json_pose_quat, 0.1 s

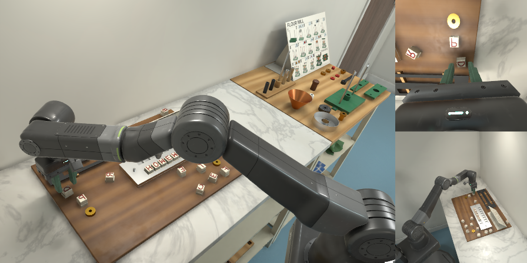R 806 79 879, 0 0 -100, 34 94 0, 34. Base. Camera 353 530 1588, 18 -76 -63, -93 -34 14
{"arm": {"position": [0.806, 0.079, 0.879], "rotation": [0.001, 0.172, 0.985, -0.001], "gripper": 0.034}, "base": [0.000, 0.000, 0.000]}

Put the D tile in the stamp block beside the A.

{"arm": {"position": [0.806, 0.079, 0.869]}}
